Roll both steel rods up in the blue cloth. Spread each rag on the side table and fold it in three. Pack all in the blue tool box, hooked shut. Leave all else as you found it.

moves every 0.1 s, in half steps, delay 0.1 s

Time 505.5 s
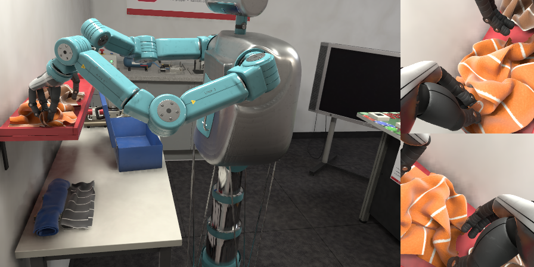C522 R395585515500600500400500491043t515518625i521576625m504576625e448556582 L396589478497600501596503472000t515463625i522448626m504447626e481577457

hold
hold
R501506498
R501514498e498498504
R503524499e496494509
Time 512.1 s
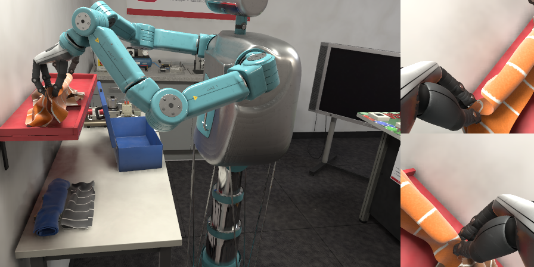C522 R394570523490599497405490471000t516539625i522552626m503549625e444546599 L402570474490600501599510495000t515463625i522448626m504447626e482572453

R502468496499502506500 L507468488499494506500
R507450494499502508500 L514450482500492509500
R514440493498502510500 L519440482500490511500
R522432494496504514500 L526434485499486513500
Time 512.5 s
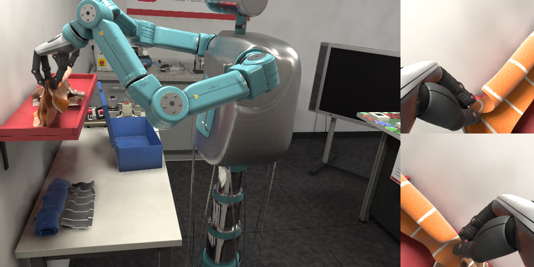C522 R395562522485599496405485473000t516539625i522552626m503549625e444543598 L404562471485599500599515499000t515463625i522448626m504447626e482570452

R528432497495504515500 L534434491498486514500
R534438502495504515500 L543438497500488515500
R543444510496504514500e504470515 L549444504500490515500
R558450523496504514500e502472529 L559450520498492514500e512482479
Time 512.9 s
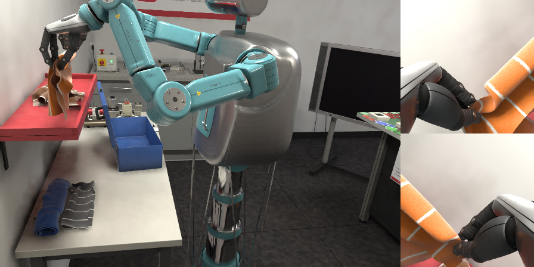C522 R400550522476597494406475476000t516539625i522553626m503549625e445537598 L410550470475597498597525507000t515463625i522448626m504447626e483566449

R567456536496504514500e501476538 L566456534498494514500e520470465
R568470543496504514500 L569470541499494513500e526466461
R565486546499502513500 L567486542500496511500e527470464
R562510547499502506500e504486545 L562510543499496508500e526478470
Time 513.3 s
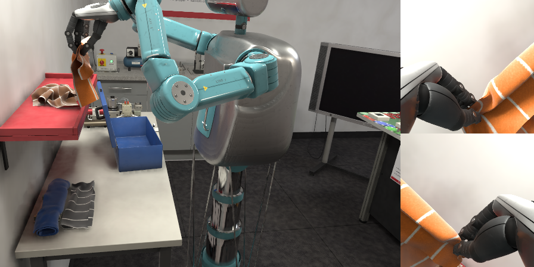C522 R414541529464593491409463479000t516539625i522553626m503550625e446533605 L425541477464593495592537512000t515463625i522448626m504447626e487562443

R560532548501502503500e508478552 L559532546e525484474
R553550548501502503500e513472556 L553550548499498502500e527484475
R547560547499502502500e515470555 L548560545501496503500e525480474
R533566543500502500500e512480547 L534566541e518484479
